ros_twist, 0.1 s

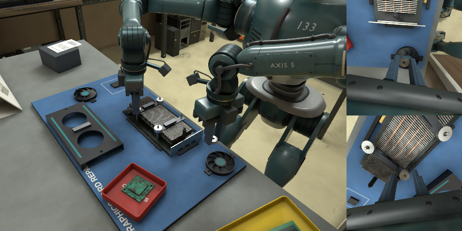R 459 -220 75, -1 0 -100, 65 76 0, 35. L 412 32 96, -1 1 -100, -97 23 1, 21. Base. Camera 833 283 544, -57 -53 -63, -71 70 5

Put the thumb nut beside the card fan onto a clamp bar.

right_twist: {linear: {x: 0.000, y: 0.000, z: 0.000}, angular: {x: 0.02, y: 0.04, z: 2.26}}
right_gripper: {position: 0.035}
left_twist: {linear: {x: 0.000, y: 0.000, z: 0.000}, angular: {x: 0.00, y: 0.00, z: 0.00}}
left_gripper: {position: 0.000}
cmd_vel: {linear: {x: 0.000, y: 0.000}, angular: {z: 0.00}}
